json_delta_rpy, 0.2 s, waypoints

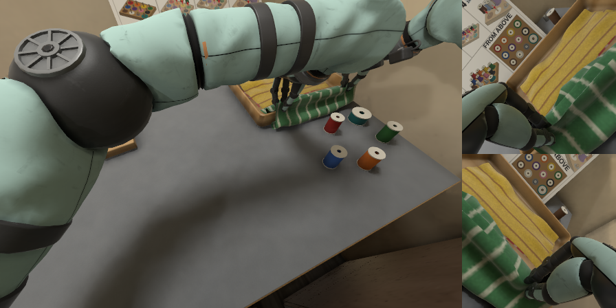R 718 -296 55, 0 -1 -100, 92 40 0, 0, tips 10 33 105, 18 41 105, 2 44 107. L 641 -121 55, -1 0 -100, -92 -40 1, 0, tips 11 -31 106, 16 -42 105, 2 -43 107. Base. Head 0 28. Camera 306 -2 313, 60 0 -80, 0 -100 0

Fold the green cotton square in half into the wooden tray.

{"right": {"position": {"x": 0.1, "y": -0.6, "z": 0.3}, "rotation": {"roll": 0.3, "pitch": 0.1, "yaw": 0.0}, "thumb": {"thumb_x": 4.9, "thumb_y": 24.5, "thumb_z": -10.0}, "index": {"index_x": -2.5, "index_y": -14.3, "index_z": -6.9}, "middle": {"middle_x": 1.7, "middle_y": -10.0, "middle_z": -5.1}}, "left": {"position": {"x": -0.4, "y": -0.1, "z": -0.2}, "rotation": {"roll": 0.0, "pitch": 0.1, "yaw": 0.0}, "grip": 0.01, "thumb": {"thumb_x": 3.1, "thumb_y": -24.0, "thumb_z": -9.5}, "index": {"index_x": -0.5, "index_y": 14.5, "index_z": -6.0}, "middle": {"middle_x": 2.0, "middle_y": 9.5, "middle_z": -5.0}}, "base": {"forward": 0.1, "left": 0.0, "turn_left": 0.0}}
